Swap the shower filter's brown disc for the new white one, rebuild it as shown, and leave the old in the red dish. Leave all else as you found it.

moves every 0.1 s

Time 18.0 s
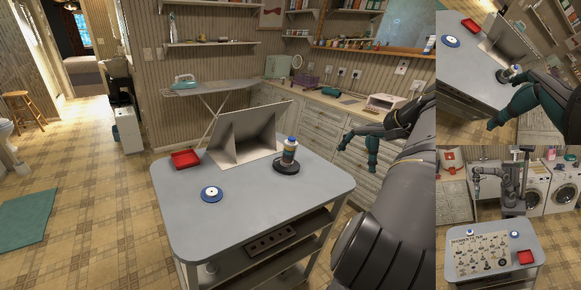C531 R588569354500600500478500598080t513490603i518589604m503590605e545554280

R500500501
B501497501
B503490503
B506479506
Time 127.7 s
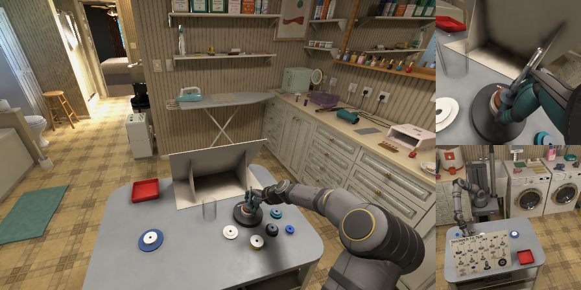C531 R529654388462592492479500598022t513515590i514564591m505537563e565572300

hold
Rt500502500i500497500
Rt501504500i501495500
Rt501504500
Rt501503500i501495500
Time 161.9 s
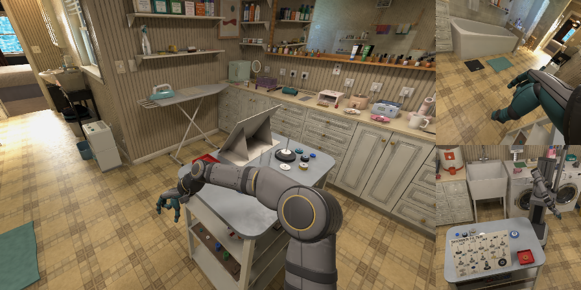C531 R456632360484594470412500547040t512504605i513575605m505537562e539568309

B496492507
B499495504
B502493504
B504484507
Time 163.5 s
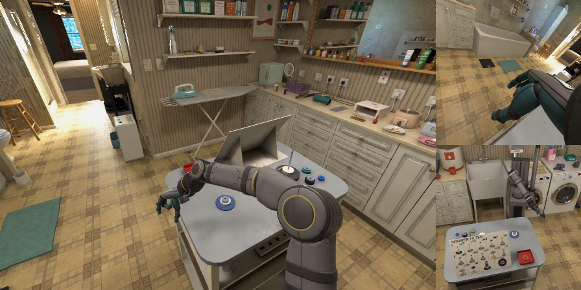C531 R456632360484594470412500547040t512504605i513575605m505537562e539568309

R500500500 B521428534
B520431532
B519436531
B518441528
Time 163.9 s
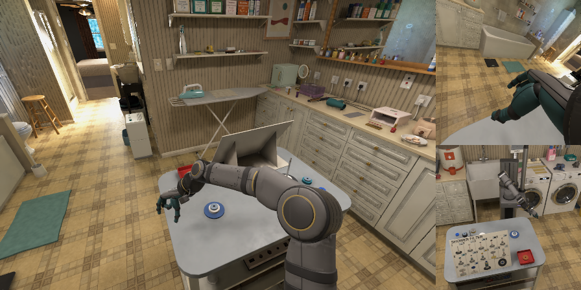C531 R456633360484594470412500547040t512504605i513575605m505537562e539568309

B516447525
B513454522
B510462518
B508470514
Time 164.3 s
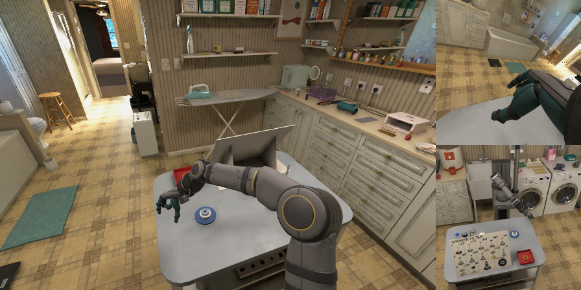C531 R456633360484594470412500547040t512504605i513575605m505537562e539568308

B506478510
B504488506
hold
hold
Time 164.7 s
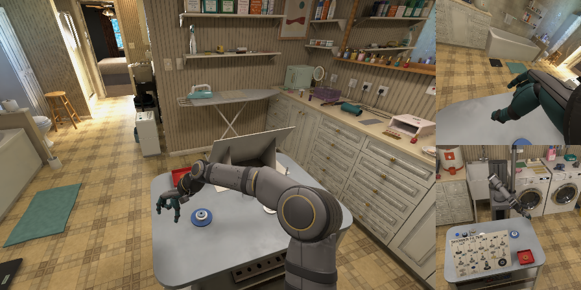C531 R456633360484594470412500547040t512504605i513575605m505537562e538568308

hold
hold
hold
hold
hold
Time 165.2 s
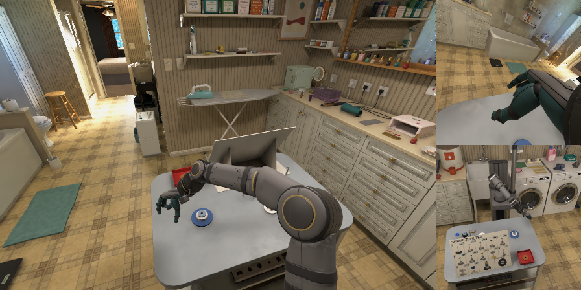C531 R456633360484594470412500547040t512504605i513575605m505537562e539568309

B502494501
B506483503
B510470506
B515458508
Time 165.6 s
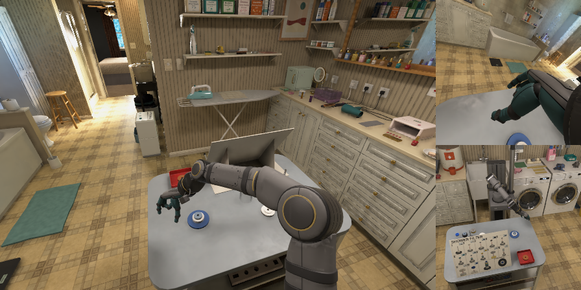C530 R457633360484594470412500547040t512504605i513575605m505537562e538568308

B518448509
B521440510
B522436512
B523435512
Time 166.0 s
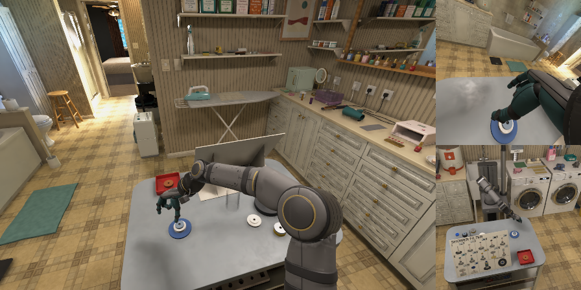C531 R456633360484594470412500547040t512504605i513575605m505537562e537568307

B522438512
B520443510
B517451509
B513462507
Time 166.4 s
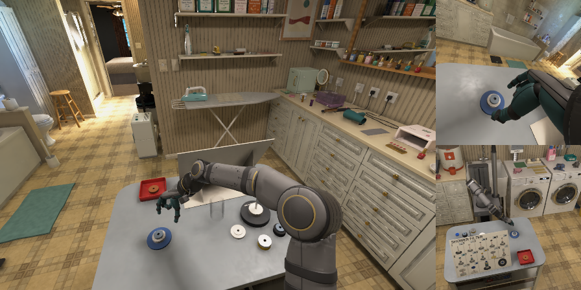C531 R456633360484594470412500547040t512504605i513575605m505537562e539568308

B508475505
hold
hold
hold
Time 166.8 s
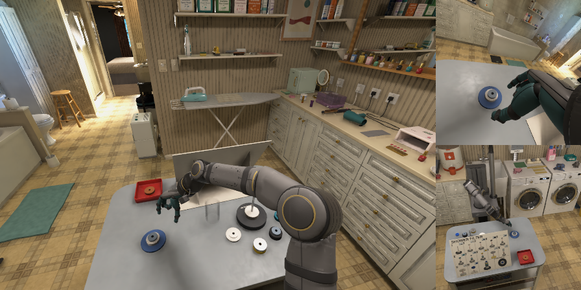C531 R456633360484594470412500547040t512504605i513575605m505537562e539568309

hold
hold
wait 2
R496498500
R492498500
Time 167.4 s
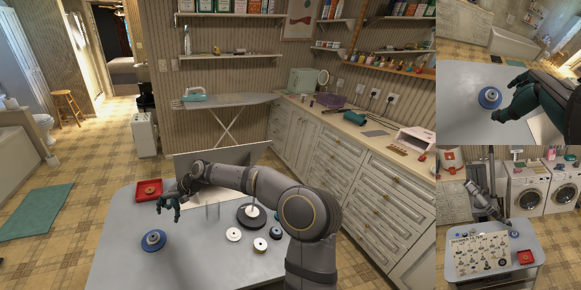C531 R456633360484594470412500547040t512504605i513575605m505537562e539568309

R485503500
R479511499500501500500
R474522499
R471531499500502500500
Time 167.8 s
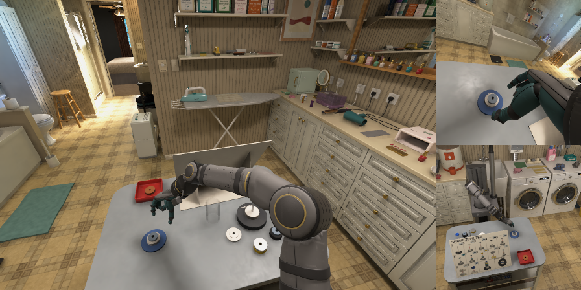C531 R450635360484594470412500547040t512504605i513575605m505537562e535570311

R472538500500502500500
R475542499500502500500
R482540499
R488534500
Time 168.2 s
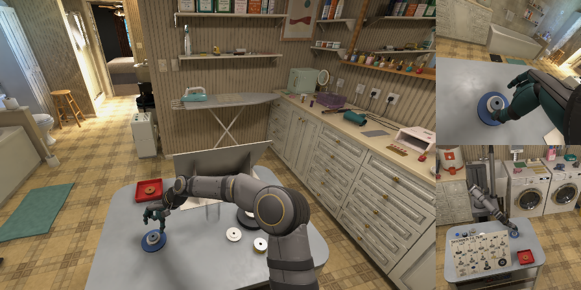C531 R442648359484594470413501549040t512504605i513575605m505537562e530575316

R494525500
R497517500500501501500
R499510500
hold
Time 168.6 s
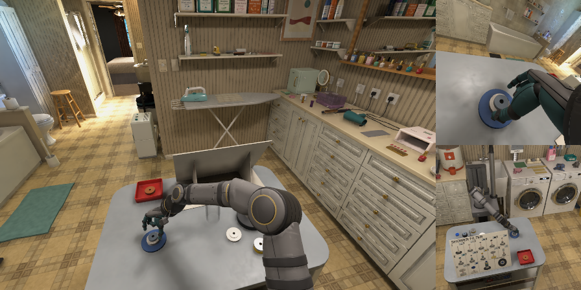C531 R440655359483594470413500549040t512504605i513575605m505537562e528579319

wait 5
R501499500
hold
hold
R500504501
R500509501
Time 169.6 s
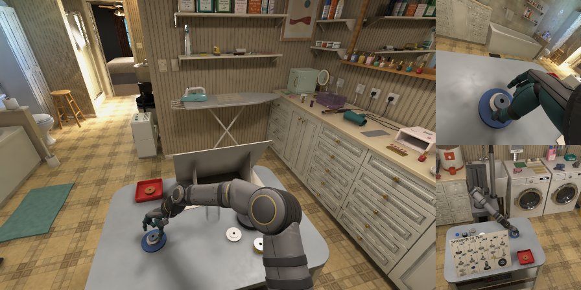C531 R440655359483594470413500549040t512504605i513575605m505537562e528579319

R499515502
R500517501
R500516501
R501512500
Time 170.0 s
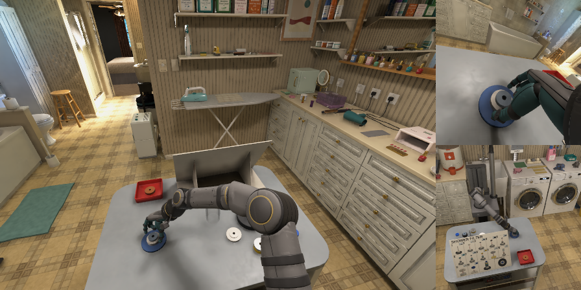C531 R440660360483594470413500549040t512504605i513575605m505537562e528582321

R501507500
hold
hold
Rt500503500i500498500
Rt500508500i500492500
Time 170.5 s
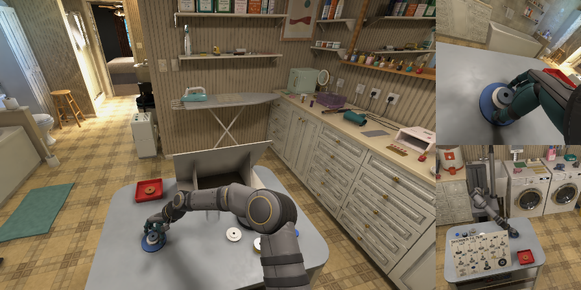C531 R440662360483594470413500549039t512504604i513575605m505537562e527583322

Rt500512500i500488500
Rt500502500i500496500
Rt500503500i500497500m500500499
Rt501504500i501497500m500500497
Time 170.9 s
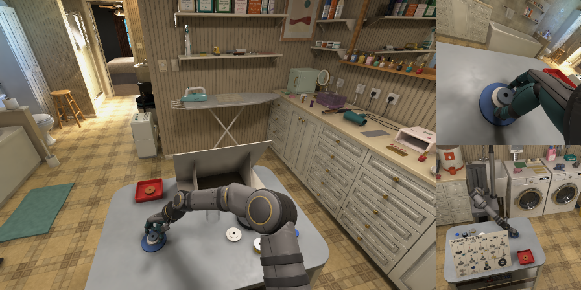C531 R440662360483594470413500549030t512510605i513568606m505537562e527583322

Rt501506500i501495500
Rt501506499i501495499m500500497
Ri500494499m500500497
Rt500506499
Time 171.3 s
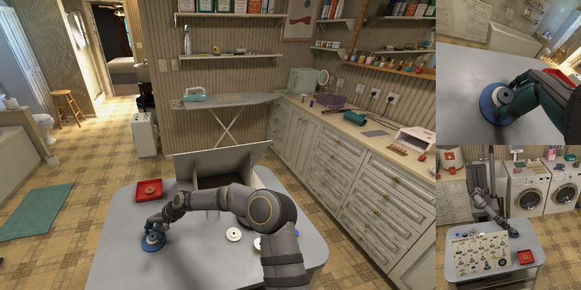C531 R440662360483594470413500549028t513511604i513567605m505537558e527583322

Rm500500498
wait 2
R500496500
R501492500500501500500
R502485500500502500500
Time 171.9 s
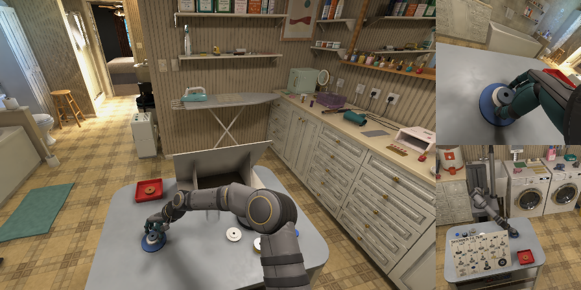C531 R440662360483594470413500550027t512512604i513567605m505537556e527583321

R505480501500503500500
R510475502500504500500
R516472504500505500500
R524470506500507500500
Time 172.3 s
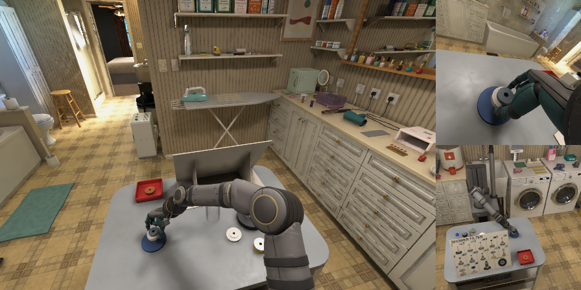C531 R442655360482594471415500553027t512512604i513567605m505537556e529578318

R531469508500508500500
R537470510500510500500
R542471511500511500500
R545473512500512500500
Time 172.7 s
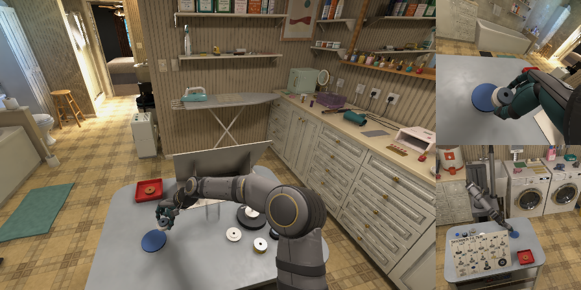C531 R452645363479594473421499562027t512512604i513567605m505537556e536570312

R546475512500512499500
R547476512499512499500
R547478512499513500500
R548479512499514500500
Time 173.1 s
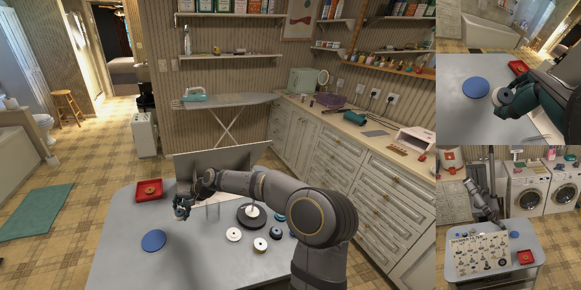C531 R467637367476594476430500572027t512512604i513567605m505537556e542564303

R549480512500514500500
R549481512500514500500
R549482513500514500500
R549483513500514500500
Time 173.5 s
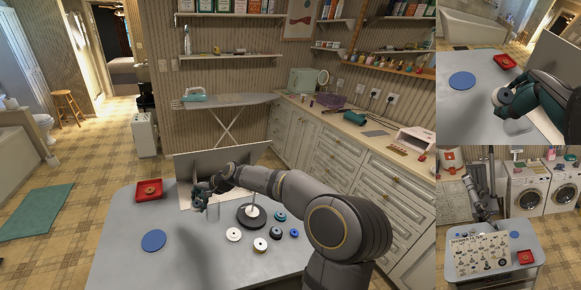C531 R482631371472594481443499582027t512512604i513567605m505537556e545560295

R549484513499514500500
R550484513500513500500
R550485513500513499500
R550486513500513499500
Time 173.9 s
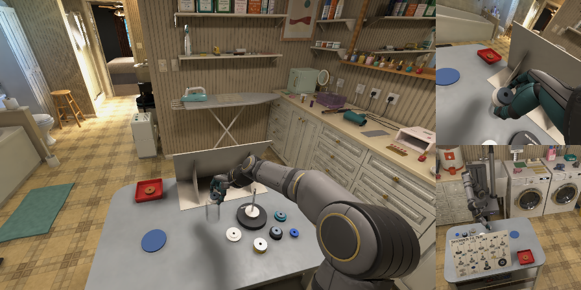C531 R498626375469594485456500590027t512512604i513567605m505537556e547557289

R550487513500513499500
R550488513499512500500
R551489513500512500500e509501495
R549491512500511500500
